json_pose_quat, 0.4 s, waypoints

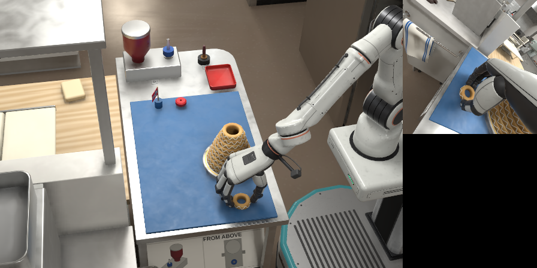R 604 185 950, 1 0 -100, 100 -9 1, 49, tips 22 29 177, 30 99 178, 6 100 178, -18 100 173, -39 102 155. Base. Camera 1013 1255 2384, -18 -68 -71, -97 24 1
{"arm": {"position": [0.604, 0.185, 0.950], "rotation": [0.004, 0.737, 0.676, 0.004], "gripper": 0.049, "thumb": [0.022, 0.029, 0.177], "index": [0.030, 0.099, 0.178], "middle": [0.006, 0.100, 0.178], "ring": [-0.018, 0.100, 0.173], "little": [-0.039, 0.102, 0.155]}, "base": [0.000, 0.000, 0.000]}

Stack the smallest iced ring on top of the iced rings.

{"arm": {"position": [0.604, 0.186, 0.949], "gripper": 0.031, "thumb": [0.023, 0.044, 0.174], "index": [0.030, 0.092, 0.176], "middle": [0.006, 0.097, 0.177], "ring": [-0.018, 0.095, 0.173], "little": [-0.039, 0.097, 0.155]}}
